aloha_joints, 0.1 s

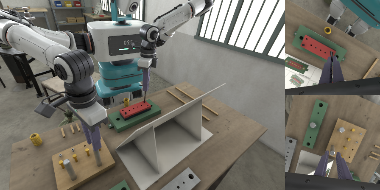R joints 121 38 -124 79 -64 82 102, 537 -277 148, 0 0 -100, -94 -34 0, 25. L joints 131 15 -111 115 125 -68 130, 320 21 151, 0 0 -100, -70 71 0, 4. Torso joints 311. Base. Camera 854 -282 539, -72 39 -58, 45 89 4
[2.285, 0.259, -1.932, 2.008, 2.174, -1.194, 2.277, 0.03, 2.112, 0.666, -2.160, 1.378, -1.113, 1.438, 1.777, 0.19, 0.311, 0.000, 0.000, 0.000]

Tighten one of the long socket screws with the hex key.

[2.241, 0.268, -1.907, 2.015, 2.129, -1.213, 2.124, 0.00, 2.112, 0.666, -2.160, 1.378, -1.113, 1.437, 1.778, 0.19, 0.311, 0.000, 0.000, 0.000]
